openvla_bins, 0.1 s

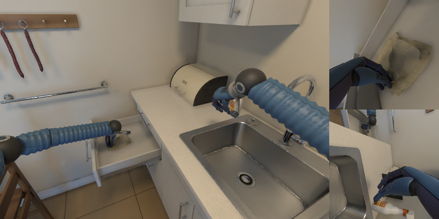R 274 4 714, 39 54 74, -67 -38 64, 18, tips 15 25 144, 23 58 142, 6 58 142, -11 58 138. L -380 256 1141, -19 91 38, 47 42 -77, 0, tips 14 -38 143, 22 -48 141, 6 -47 141, -10 -43 137. Camera 1457, 0 -86 -51

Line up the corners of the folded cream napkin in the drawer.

128 128 128 128 128 128 38 128 128 128 128 128 128 128 128 128 128 128 128 129 125 129 128 128 128 1 128 128 128 128 128 128 128 128 128 128 128 128
